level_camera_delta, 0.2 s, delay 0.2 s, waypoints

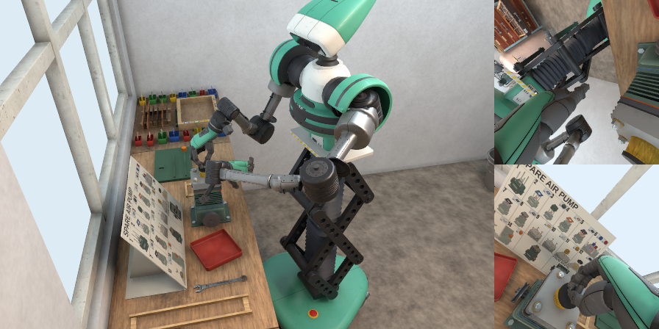R -185 815 1221, 1 100 0, -98 1 -20, 0, tips 14 42 122, 24 56 126, 6 54 124, -10 43 56, -22 42 50. L -86 822 1207, -21 22 95, -86 -51 -7, 10, tips 69 -88 87, 29 -109 120, 5 -116 127, -18 -110 121, -41 -93 104. Base. Camera 1057, -2 56 83, 100 4 0

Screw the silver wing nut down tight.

R501472498500491499536t501480502i499517499m500516501r500498505l501497505 L500500499500500500499t499501500i500500500m500500500r500501500l500500500 B500499500
